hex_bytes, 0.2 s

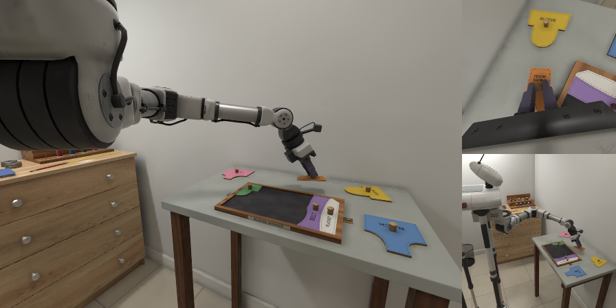R 276 215 679, 54 84 7, 14 0 -99, 16. Base. Camera 282, 0 21 98, 100 1 0

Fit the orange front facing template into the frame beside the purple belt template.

7F58637738CF8006C7FFF800800800
